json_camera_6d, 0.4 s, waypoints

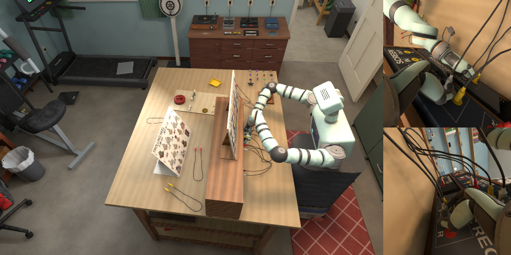R 374 129 1665, -47 80 38, -12 36 -92, 1, tips 18 29 90, 16 48 91, 6 38 53. L 367 45 1583, -40 82 40, -19 36 -91, 1, tips 17 -29 90, 15 -49 91, 5 -38 53. Base. Camera 1413, -6 -65 -76
{"right": {"position": [0.374, 0.129, 1.665], "rotation": [0.875, 0.478, 0.076, -0.119, 0.364, -0.924], "gripper": 0.001, "thumb": [0.018, 0.029, 0.090], "index": [0.016, 0.048, 0.091], "middle": [0.006, 0.038, 0.053]}, "left": {"position": [0.367, 0.045, 1.583], "rotation": [0.896, 0.443, -0.010, -0.187, 0.359, -0.914], "gripper": 0.001, "thumb": [0.017, -0.029, 0.090], "index": [0.015, -0.049, 0.091], "middle": [0.005, -0.038, 0.053]}, "base": [0.000, 0.000, 0.000]}

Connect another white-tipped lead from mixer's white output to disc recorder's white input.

{"right": {"position": [0.363, 0.128, 1.669], "rotation": [0.877, 0.475, 0.072, -0.119, 0.361, -0.925], "gripper": 0.000, "thumb": [0.017, 0.049, 0.077], "index": [0.020, 0.029, 0.077], "middle": [0.006, 0.038, 0.053]}, "left": {"position": [0.355, 0.046, 1.584], "rotation": [0.898, 0.440, -0.006, -0.182, 0.359, -0.916], "gripper": 0.001, "thumb": [0.018, -0.049, 0.078], "index": [0.020, -0.029, 0.077], "middle": [0.005, -0.038, 0.053]}, "base": [0.001, -0.001, -0.001]}
